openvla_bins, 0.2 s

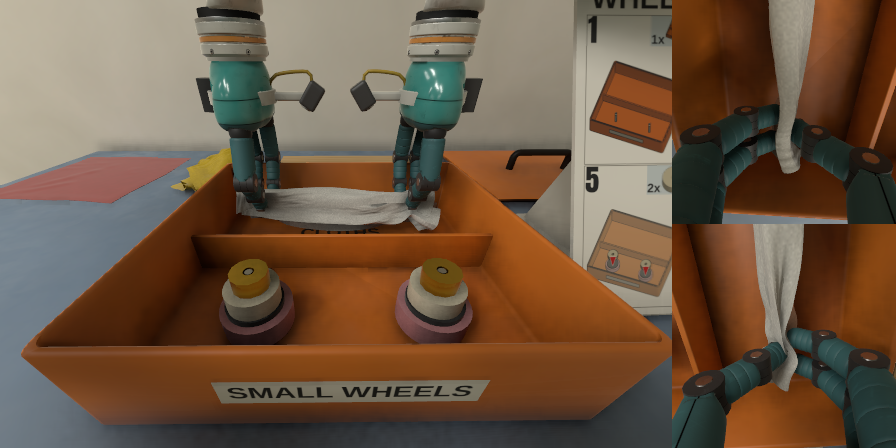R 98 -36 321, 0 83 55, 0 -55 83, 0, tips 0 -6 144, 12 10 146, -12 10 146. L -95 -35 319, -1 84 55, 1 55 -84, 1, tips 0 9 143, 12 -8 145, -12 -9 145. Base. Head 0 32. Camera 199, 0 -85 -53

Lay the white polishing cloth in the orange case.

128 137 130 128 128 128 0 128 128 128 128 128 128 128 128 128 128 137 130 128 128 128 0 128 128 128 128 128 128 128 128 128 128 128 128 128 128
